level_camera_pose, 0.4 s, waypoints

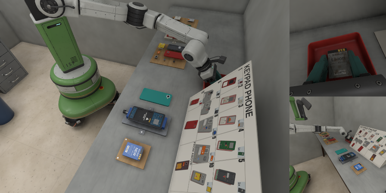R 353 593 544, 69 68 -25, -33 0 -94, 51. Base. Camera 618, -2 78 62, 100 2 0
R588648386569568475467500406051 B500500500

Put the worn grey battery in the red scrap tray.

R588648386569569476467500406061
